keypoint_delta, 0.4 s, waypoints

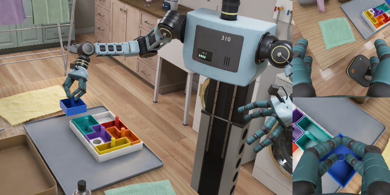R -278 727 1400, -19 74 -65, -96 0 28, 0, tips 19 -6 131, 19 7 131, -19 14 131, -19 -13 131. L 322 512 853, -73 67 13, 2 -16 99, 112, tips 19 66 131, 19 -66 131, -19 -66 131, -19 66 131. Base. Camera 1719, 3 45 89, 100 -6 0

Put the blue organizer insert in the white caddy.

R587467484506500499497500501t500502499i500496499m500494498r500507498 L501500500499500500499500500 B500500500
